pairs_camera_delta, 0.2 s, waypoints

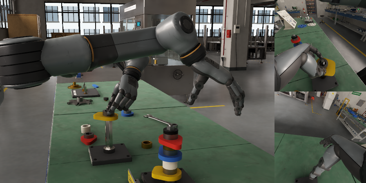R 202 30 775, 2 90 44, 97 9 -22, 96, tips 17 -13 122, 29 106 123, 6 107 125, -18 107 121. L -87 63 977, -53 84 7, -28 -25 93, 20, tips 17 -22 123, 26 -71 125, 6 -45 64, -14 -43 56. Base. Camera 415, 0 -98 -20

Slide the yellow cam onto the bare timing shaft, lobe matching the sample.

R: position x=+0 y=+0 z=+0 | L: position x=+0 y=+20 z=+5 grip=-15 thumb thumb_x=+5 thumb_y=-23 thumb_z=-6 index index_x=-2 index_y=+22 index_z=-7 middle middle_x=+0 middle_y=+0 middle_z=+0 ring ring_x=+0 ring_y=+0 ring_z=+0 | base forward=+0 left=+0 turn_left=+0.0
